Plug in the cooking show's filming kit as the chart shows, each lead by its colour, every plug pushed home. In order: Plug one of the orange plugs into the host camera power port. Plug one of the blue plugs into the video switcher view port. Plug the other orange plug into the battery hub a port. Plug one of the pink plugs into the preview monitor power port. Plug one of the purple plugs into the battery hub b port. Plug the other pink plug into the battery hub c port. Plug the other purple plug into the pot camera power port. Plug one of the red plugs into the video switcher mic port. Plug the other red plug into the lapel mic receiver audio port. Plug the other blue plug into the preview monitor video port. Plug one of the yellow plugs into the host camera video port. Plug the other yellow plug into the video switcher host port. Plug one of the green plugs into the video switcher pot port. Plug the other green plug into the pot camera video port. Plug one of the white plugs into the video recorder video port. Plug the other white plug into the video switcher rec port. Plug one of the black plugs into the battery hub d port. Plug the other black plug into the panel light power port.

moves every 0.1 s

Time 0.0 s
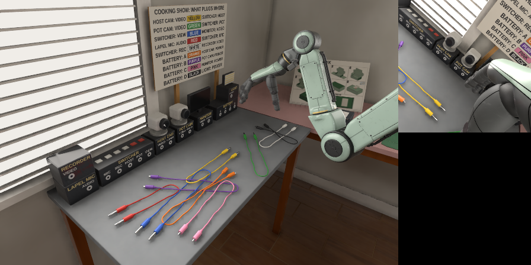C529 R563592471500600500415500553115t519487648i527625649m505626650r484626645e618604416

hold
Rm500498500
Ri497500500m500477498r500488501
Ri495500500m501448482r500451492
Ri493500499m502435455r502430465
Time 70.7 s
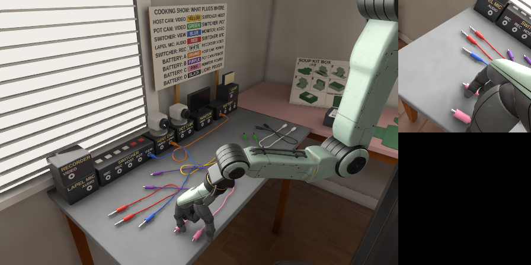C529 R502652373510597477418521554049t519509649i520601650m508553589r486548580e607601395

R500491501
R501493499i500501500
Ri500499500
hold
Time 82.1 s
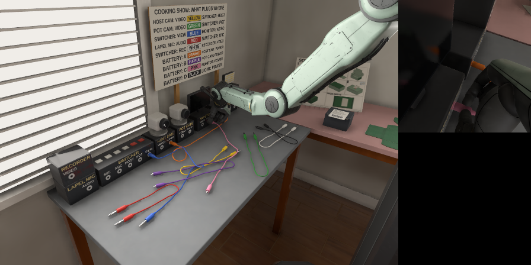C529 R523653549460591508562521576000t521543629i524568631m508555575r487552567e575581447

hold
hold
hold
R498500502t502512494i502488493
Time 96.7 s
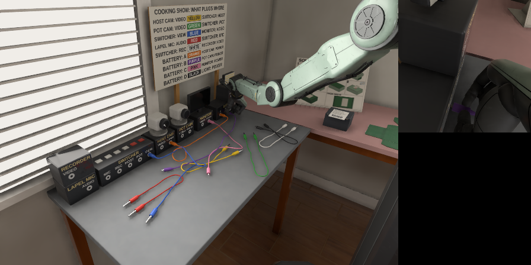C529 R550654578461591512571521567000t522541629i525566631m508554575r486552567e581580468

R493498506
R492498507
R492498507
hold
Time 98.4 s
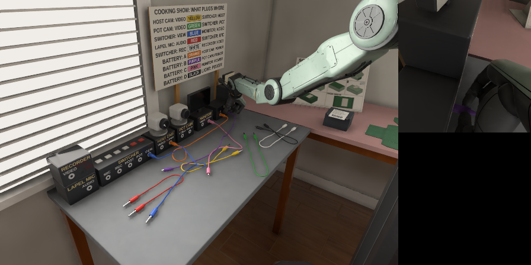C529 R549652579461591512571521567004t520539629i524569631m508554575r486552567e581580469

R505482496500496500500t501493500i499510499m500498508r500499506
R508479492501493500500t501497500i499506499m500499510r500500508
R507483484501489500500t501502500m500499508r501499507
R505488476501485499500i500499500m500500506r501499505
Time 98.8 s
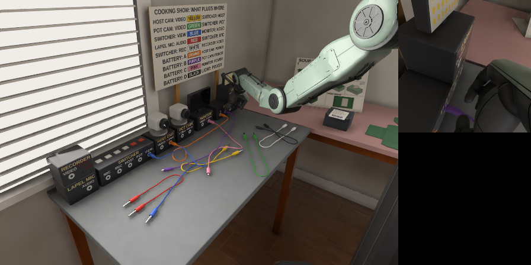C529 R551644575460591509564520574012t521534629i523578630m508553586r486550575e585587462

R501491470501482499500r501498504
R495494462501478500500
R491497456502474501500m500500501r500499502
R488499454502473501500
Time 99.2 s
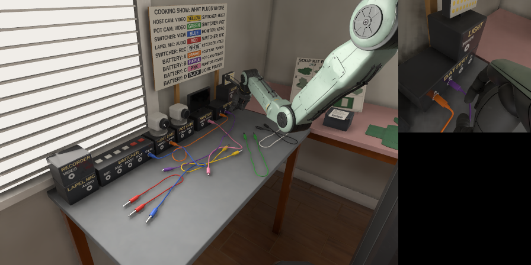C529 R550641558460592499536517592010t522535629i523577630m508552589r487548579e591600448

R485500454502473501500
R483500455501472502500
R483501455501472502500
R482501455502472503500
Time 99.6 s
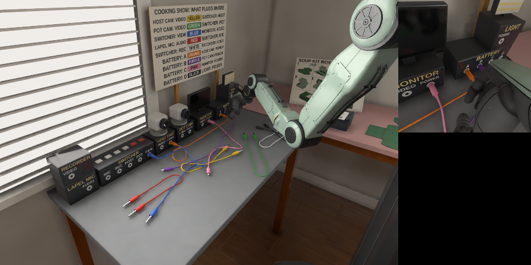C529 R543641537463592486496513599010t522536629i523577630m508552589r487548580e595607435

R481500455501472503500
R481500455501472503500
R480501456501472503500
R480501456500472503500
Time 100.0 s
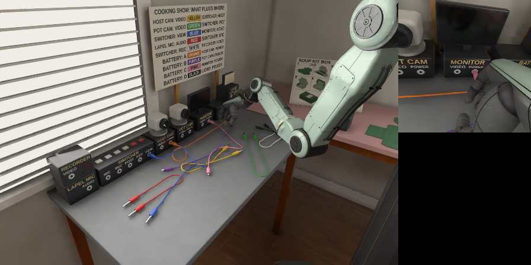C529 R535641517468591474455509589010t522536629i523577630m508552589r487548580e597610428

R480501455500472503500
R480501455500472504500
R480501455499472504500
R479502454499472503500
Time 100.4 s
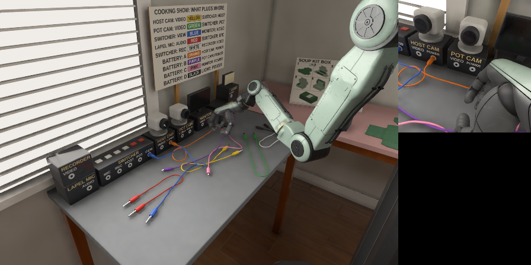C529 R527641496477590463422506562010t522536629i523577630m508552589r487548580e596611424

R479503454499473503500
R480504454498473503500
R482506456498473503500
R485508461498476503500
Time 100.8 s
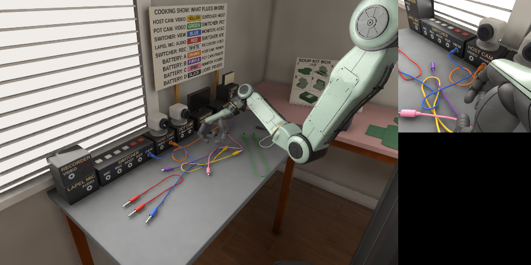C529 R519643475491589456403503525010t522536629i523577630m508552589r487548580e593611423

R488509467498480502500
R492509477498486501500
R496508486499492501500
R499504493
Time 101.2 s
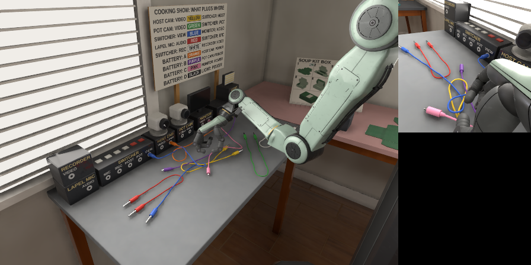C529 R516647465500589454400501502010t522536629i523577630m508552589r487548580e591611422

hold
hold
hold
R499503494
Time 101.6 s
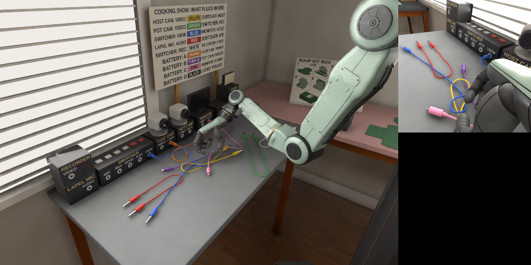C529 R516647464499589454400500502010t522536629i523577630m508552589r487548580e591611422

R498507487500499500500
R498511480499498501500
R498514476499498501500
R499516479
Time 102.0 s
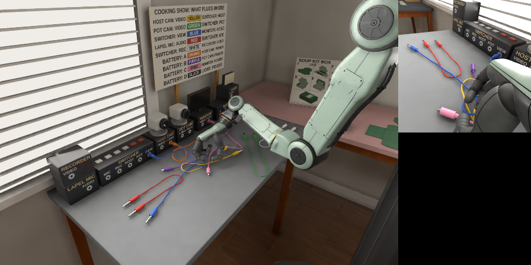C529 R515652456500588453400500500010t522536629i523577630m508552589r487548580e593613416

R499516486
R500514492
R500511496
R500508497
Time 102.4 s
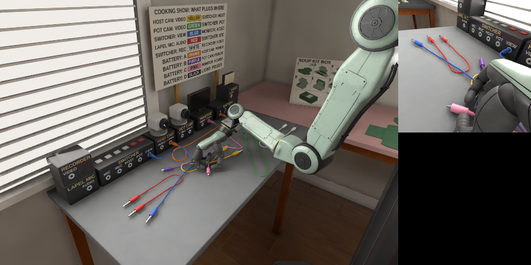C529 R515658451500588453400500500010t522536629i523577630m508552589r487548580e595613413

R500506498
R500504499
R500502499
Rm499500501
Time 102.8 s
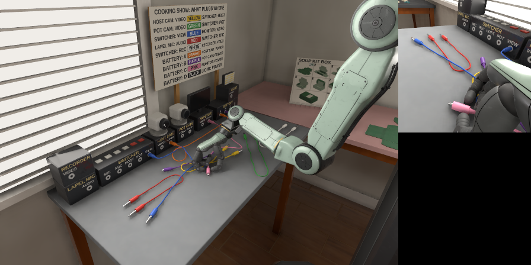C529 R515659451500588453400499500010t522536629i523577630m508552589r487548580e595613413

hold
Rr499501500
Rt500501500i500498500r500501500
Rt500504500i501495500
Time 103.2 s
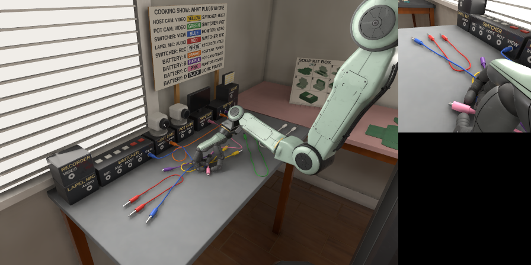C529 R515659451500588453400500500009t522536628i523576630m507552590r487549579e595614412

R500501498r500500501
Ri501495500
R500501499t500502500i500495500
Ri500495500
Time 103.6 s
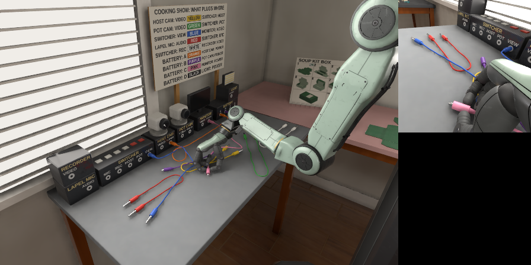C529 R515659451500588453400499500003t522540629i524570631m507552590r486548580e595614412

Rt500502500i500495500
Rt500503499i501495498m500500499r500500499
Rt501513494i502487493m501500497r500500497
Rt502521489i504480487m501500496r500500496
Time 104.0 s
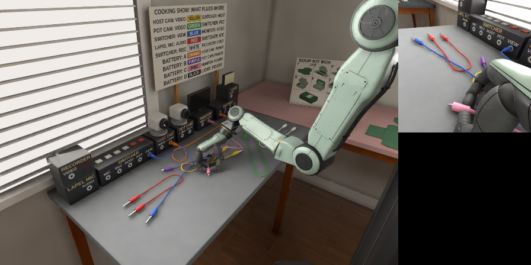C529 R515659451500588453400499500000t522541628i524568630m508552588r486549578e595614412

Rt503523487i505479486m500500496
Rm500500496r500500497
Rm500500496r500500497
Ri505479487m500500496r500500497
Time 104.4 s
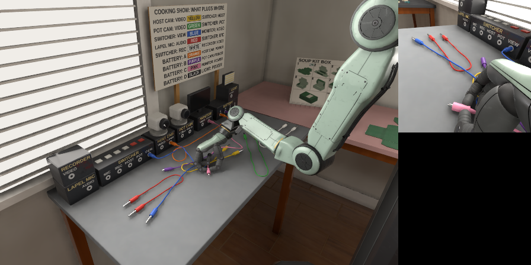C529 R515659451500588453400500500000t522542628i525567630m508552583r486549574e595614412

Rm500500496r500501497
hold
R500500500t504523488i505478486m500500496r500501497
R500498500
